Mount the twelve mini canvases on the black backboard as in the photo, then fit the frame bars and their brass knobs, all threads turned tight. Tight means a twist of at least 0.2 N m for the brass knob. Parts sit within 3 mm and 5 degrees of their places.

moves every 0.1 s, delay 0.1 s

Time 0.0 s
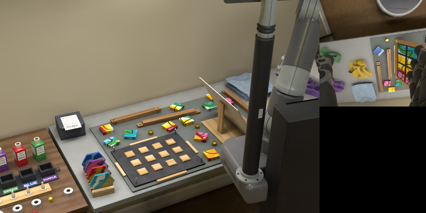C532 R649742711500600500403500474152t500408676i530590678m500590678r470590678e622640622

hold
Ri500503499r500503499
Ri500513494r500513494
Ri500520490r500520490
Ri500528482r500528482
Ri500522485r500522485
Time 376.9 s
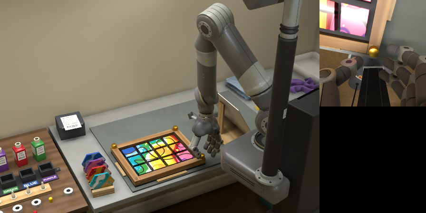C532 R546816675500600500582500558038t500469676i530535678m500530678r470526677e547656638

R514456503
R518450504500498499500i500498500
R521449505500497499500
R521456506499495499500
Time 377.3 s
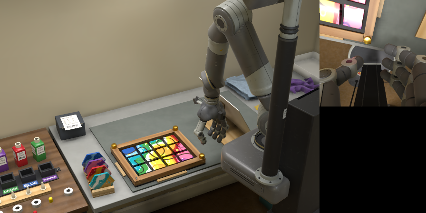C532 R552797676500600500581500558037t500469676i530530678m500529678r470529678e561644624

R519466506499493499500
R516470507500492499500
R518471507500490499500
R523472509499488499500
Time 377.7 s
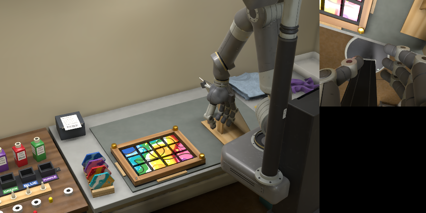C532 R561780679499600500575501566037t500469676i530529678m500529678r470529678e586637618

R526472512500487499500e557502501
R531475517500485499500e543503496
R540480523500482499500e520502493
R540488523500483499500e499500494
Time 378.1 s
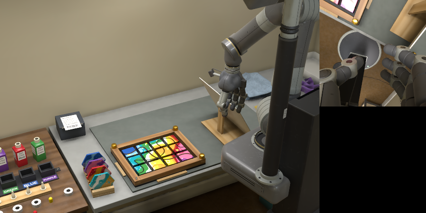C532 R572768684499600500560501580037t500469676i530529678m500529678r470529678e613637618

R529499517500488499500
R518505512500491499500
R515507511500492499500
R516507511501493499500
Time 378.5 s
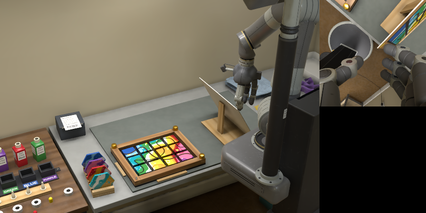C532 R586766691499600499543501590037t500469676i530529678m500529678r470529678e610636618

R516506511501493499500
R515508511500493499500e439503509
R514512511500492499500e440507516
R515516511500492500500e456509522
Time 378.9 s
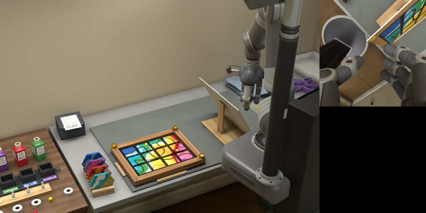C532 R593769696500600499532500595037t500469676i530529678m500529678r470529678e591637621

R517516511501492501500e470510524
R517515510501491500500e478510524
R517519511500489500500e478514531
R521528514500487500500e476521541
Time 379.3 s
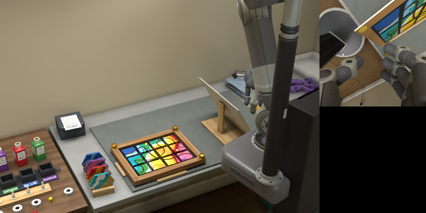C532 R600776701500600500520500598037t500469676i530529678m500529678r470529678e575641632

R524534516501486500500e478525547
R524536516501487500500e483529550
R524538515501489500500e496528549
R524541515501492500500
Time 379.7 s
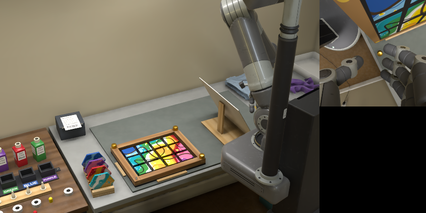C532 R610791707500600499500501600037t500469676i530529678m500529678r470529678e565653653

R524543513501495500500
R521541511
R515535508501499500500
R508528504
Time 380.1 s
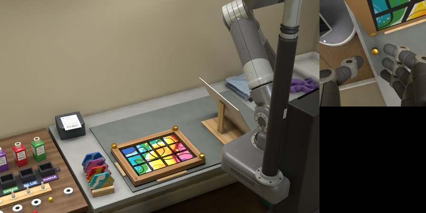C532 R621810713500600499492501600037t500469676i530529678m500529678r470529678e571665674

R504521502e504513514
R501512500
R500505500
hold
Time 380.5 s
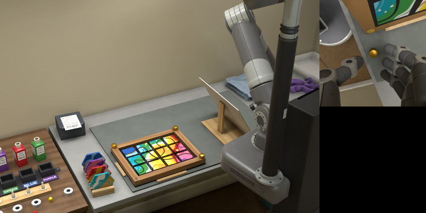C532 R623820714500600499491501600037t500469676i530529678m500529678r470529678e574672681

hold
hold
R500504500
R500509500
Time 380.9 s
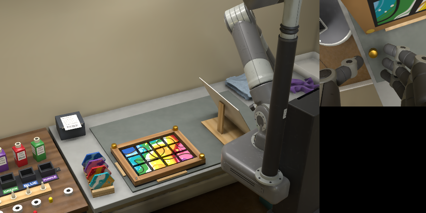C532 R623820714500600500491500600037t500469676i530529678m500529678r470529678e574672681

R500514501
R500517501
R500516500
R500513500
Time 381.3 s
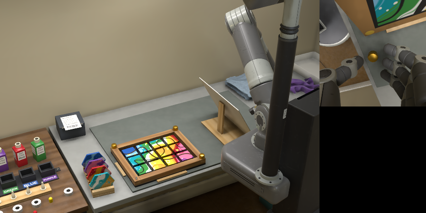C532 R623826715500600499491501600037t500469676i530529678m500529678r470529678e576676685

R500509500
R499505500
R500502500
hold
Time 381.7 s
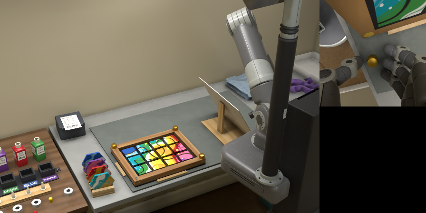C532 R623830715500600500491500600037t500469676i530529678m500529678r470529678e577678687

hold
Rt500508500i500492500m500492500r500492500
Rt500501500i500499500m500499500r500499500
Rt500504499i500497499m500497499r500498499
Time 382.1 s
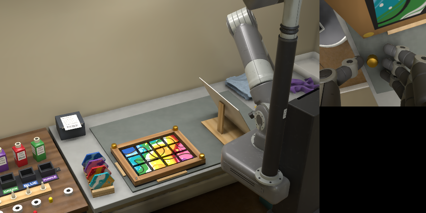C532 R623831715500600500491500600031t500472676i530527678m500527678r470526678e577678687

Rt500508498i500495499m500496499r500496499
Rt500510497i500494499m500494499
Rr500495499
R500500500t500506498i500496499m500496499
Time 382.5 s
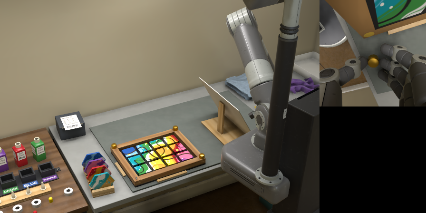C532 R623831715500600500491500600023t500477674i530523677m500523677r470523677e577678687

Rt500505499m500495499r500497500
hold
hold
Ri500499500m500494499
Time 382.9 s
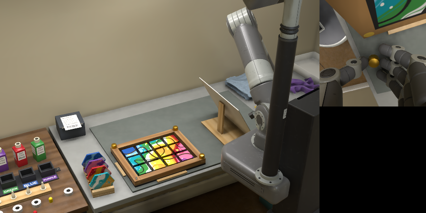C532 R623831715500600500491500600021t500479674i530519676m500523678r470519677e577678687

Rt500505499i500498500r500499500
hold
R500496500m500493498
R499488499t500506498i500499500r500499499
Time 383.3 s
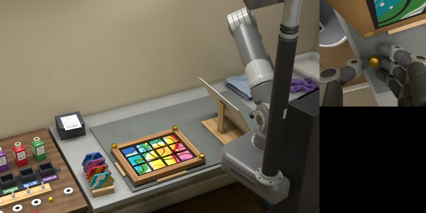C532 R623830715500600500491500600021t500480675i530518676m500523678r470518677e577678687

R498478497i500499500m500492498r500498500
R497469495
R496460493500497500500e489473472
R494452490500493500500i500499500m500491498e488468464
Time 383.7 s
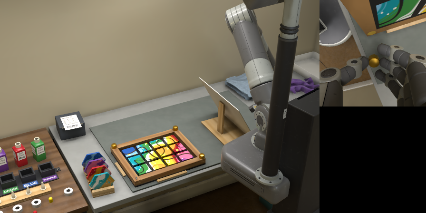C532 R622819713500600500490500600020t500480675i530517676m500524678r470517677e575671681

R490447488500489500500e492463456
R488444486499484500500
R486445485499479500500
R483449484499475499500
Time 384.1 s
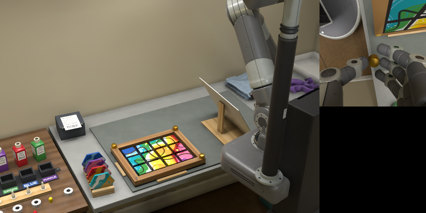C532 R618795708500600501470499595020t500480675i530516676m500523679r470516677e572655662

R481454484499473499500
R479463485499473500500
R479470487498474500500
R479474487498475500500
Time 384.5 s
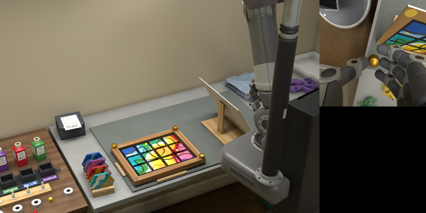C532 R609776701500600501435499576020t500480675i530516676m500523679r470516677e581641635

R475478485499475500500
R471483484499474500500
R469485483499473500500
R460489482500468500500
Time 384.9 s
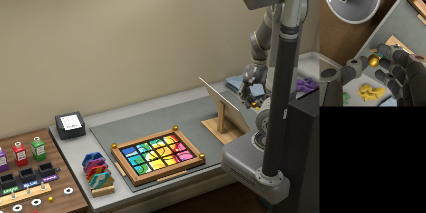C532 R597768694500600500411500545020t500480675i530516676m500523679r470516677e601636619

R451495478500462500500
R447502476499460500500
R446507477499460500500
R447512478499459500500
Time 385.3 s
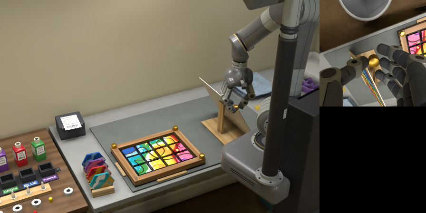C532 R575766684501600500401501488020t500480675i530516676m500523679r470516677e612636615

R448515479499460501500
R448519479499460501500
R449521480500460501500
R450522480500460502500
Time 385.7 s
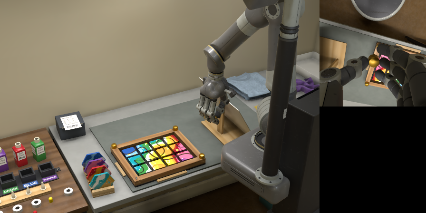C532 R552774675502600500427501432020t500480675i530516676m500523679r470516677e596636618

R450522481499460502500t500505499m500490497
R450524482499459501500
R450525482500459501500
R451526481500460502500
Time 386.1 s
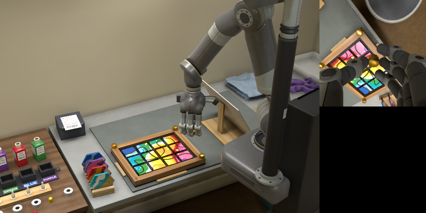C532 R530784666502600500482500402020t500479675i530516676m500523679r470516677e573639617

R452526481499461502500e460517503
R450526481499463501500t500507498i500499500r500499500
R449526481500467501500e465519511
R449526481500472501500e470520520
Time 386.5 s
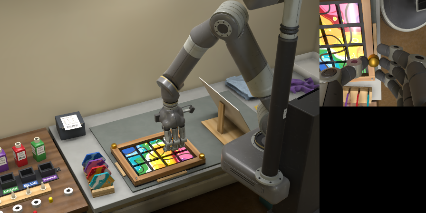C532 R508796657502600500540500408020t500480675i530516676m500523679r470516677e554647618

R450526481499477502500e472522524
R452526482499483502500e472524523
R455525483500488501500e473525521
R463523486500494501500e477524518
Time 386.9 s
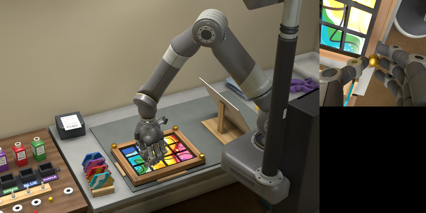C532 R486807648502600500567499426020t500480675i530515676m500523679r470515677e541657626

R471520490499497502500e481521515
R481517494e486517509
R490515497e489512504
R496509499e494507502
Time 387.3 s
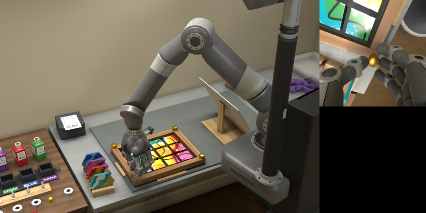C532 R475815644501600500571499430020t500480675i530515676m500523679r470515677e532666632

Re499502501
hold
hold
R501502502
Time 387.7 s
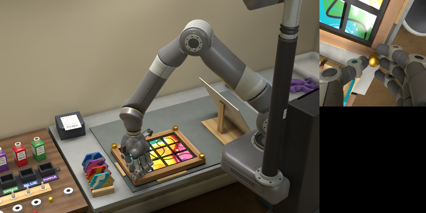C532 R474817644500600500571500429020t500480675i530515676m500523679r470515677e531668632

R502504502
R501506502
R500506501
R500505500m500489497r500499500
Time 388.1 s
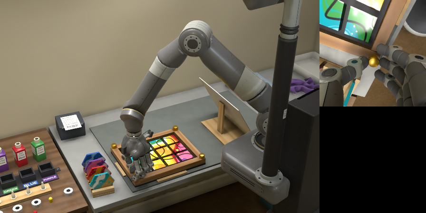C532 R474819645500600500571500429020t500480675i530515676m500523679r470515677e530669633

R500504500
R501503500501500500500
R500503500
R500502500
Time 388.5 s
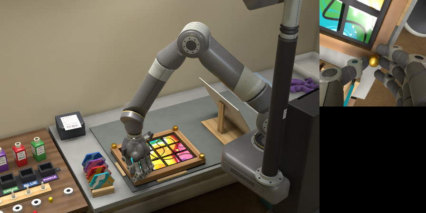C532 R474821645500600500571500429019t500480675i530515676m500523679r470515677e529670633

hold
hold
R500502500500506500500t500510497i500497500m500486495r500498499
R500502500500514500500t500511496i500496499m500485495r500497499
R501502500500524500500r500497499
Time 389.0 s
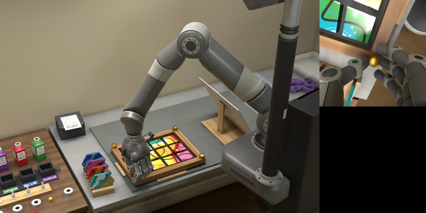C532 R474821645500600501566501425019t500481675i530514676m500523679r470514676e528670632

R501502500499535500500
R501502500499546500500t500509497
R501502500500554500500e493502477
R501502499500557500500t500507498i500501500m500486495r500501500
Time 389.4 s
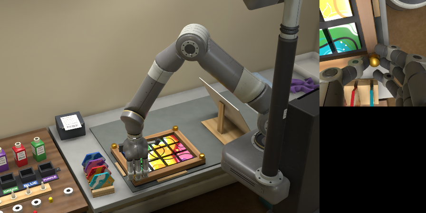C532 R475821645500600500512500401018t500482675i530512675m500524679r470512676e527670628

R500502499500558500500
R500502499500557500500i500501501m500485495
R500502499500557500500t500507498e492506473
R500502499500558500500
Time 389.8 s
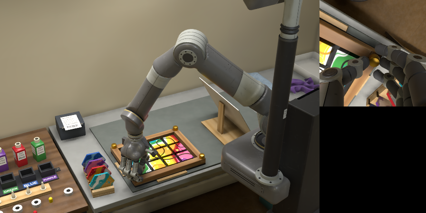C532 R475821644500600500431500427019t500481675i530513676m500523679r470513676e525671617

R499502499500558500500
R499502499500558500500e494510473
R499502499500557500500t500507498m500486495
R499502499500557501500e494513471
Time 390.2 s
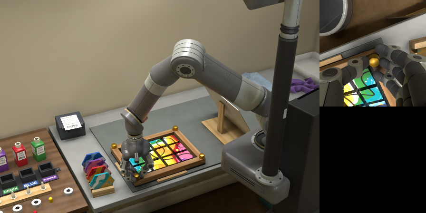C532 R475821644501600500400501507019t500481675i530513676m500523679r470513676e522674605

R499502500501558501500i500501500m500487496
R499502500501558500500t500507498r500501501
R499502500500557500500
R499502501500557501500t500506498e495519473
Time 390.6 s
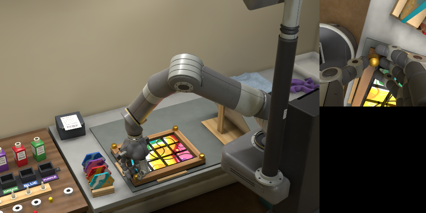C532 R475821643501600500443500582019t500481675i530513676m500523679r470513676e519680593

R499502501501557500500
R499502500501557500500
R499502501500556501500m500488496
R499502501500555501500e497523478
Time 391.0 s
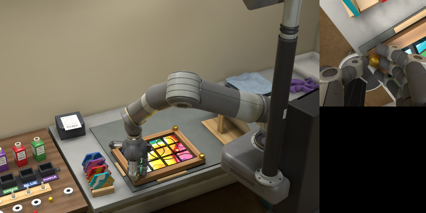C532 R475821643500600500526500597019t500481675i530514676m500523679r470514677e518688581

R499502501500554500500
R499501501501554499500
R500501502500555500500e498528479
R500502501500555500500
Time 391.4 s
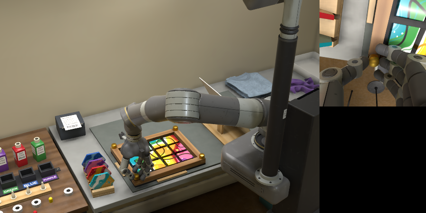C532 R474821644500600500589500546019t500481675i530514676m500523679r470514677e516698573

R500502501500553500500
R500501501500552500500
R500501501500552500500
R500502501500550500500e500526488
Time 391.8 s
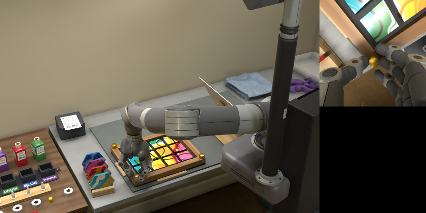C532 R474821644500600500594500466019t500481675i530514676m500523679r470514677e516708566

R500501501500544500500
R500501501500532500500
R500501500500516500500
R500501500
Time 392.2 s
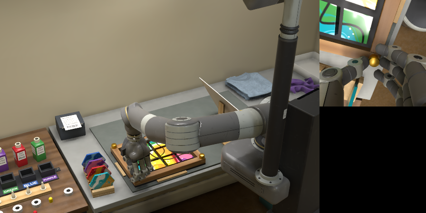C532 R474821645500600500561501421019t500481675i530514676m500523679r470514677e516717562

hold
hold
R500501500500499500500t500503499m500492497
R500501499500497500500t500501500m500499500
R500502499499492500500t500499500i500501500m500501500r500501500
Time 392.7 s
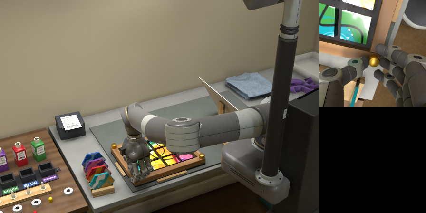C532 R474821645500600501560501420019t500481675i530514676m500523679r470514677e516718561

R501502499499486499500t500497500i500503500m500502500r500503500
R501501498500476499500t500496500i500505500m500504500r500505500
R501501498500466500500t500494500i500508501m500506500r500509501
R501500499500458500500t500494500i500508501m500502499r500508501e500482508
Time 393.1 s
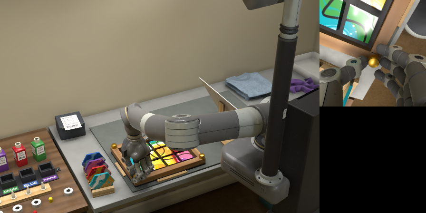C532 R475822644500600500577500436025t500477676i530516676m500526679r470516677e516714563

R501499501500452500500t500494500i500507501m500499499r500507501
R501500501500449500500t500497500e499479514
R500500501500447500500t500499500m500498500
R500500500500446500500
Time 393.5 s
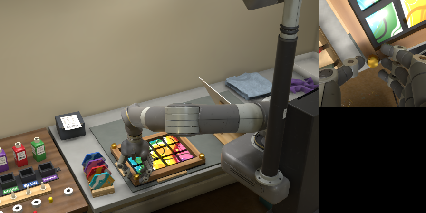C532 R475822644500600500600500503033t500471676i530524677m500527678r470524678e516705568

R500499500500447500500m500499500r500501500e501479516
R500499500500447500500i500501501
R500500500500447500500
R500500501500446500500
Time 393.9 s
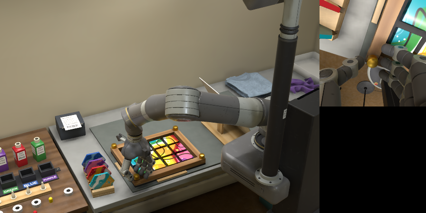C532 R475822644500600500565500576032t500471676i530525678m500526678r470525678e517695575

R500499500500445499500e502481521
R500499500500445499500
R500500500500444500500
R500500500500444500500e504483524
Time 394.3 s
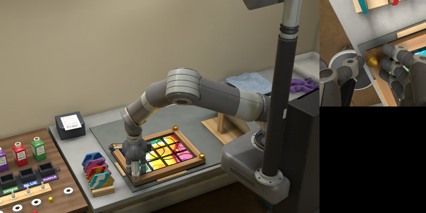C532 R475822644500600500486500599032t500471676i530526678m500526678r470526678e518686585

R500499500500444500500
R500499499499445500500
R500500500499445499500e504488525
R500500501500444499500
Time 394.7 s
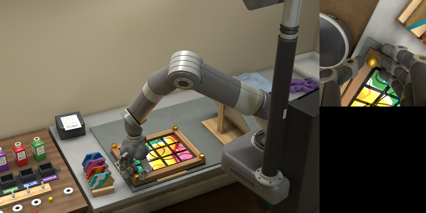C532 R474822644500600500415500552032t500471676i530526678m500526678r470526678e520678598

R500500499500444500500
R500500500500445500500e505491524
R500499501500445500500
R500500499500444500500
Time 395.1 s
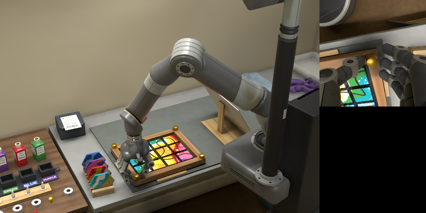C532 R474822644500600501405500468032t500471676i530526678m500526678r470526678e522674608

R501500499500444500500e505495523
R501500500499444499500
R501500500499445499500
R500500501500445500500
